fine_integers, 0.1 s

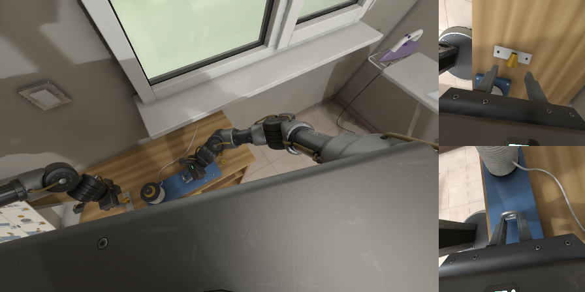R 360 92 55, -17 62 -77, 97 26 0, 21. L 324 381 100, 0 1 -100, 96 27 0, 54. Base. Camera 111 -15 849, 43 -10 -90, -24 -97 0
35958,9215,5545,-15415,-20148,-5568,2119,32422,38063,10037,-18917,-24987,-105,5417,0,0,0

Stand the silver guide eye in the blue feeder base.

35969,9228,4730,-15416,-20141,-5569,0,32419,38076,10030,-18918,-24987,-103,5417,0,1,-2
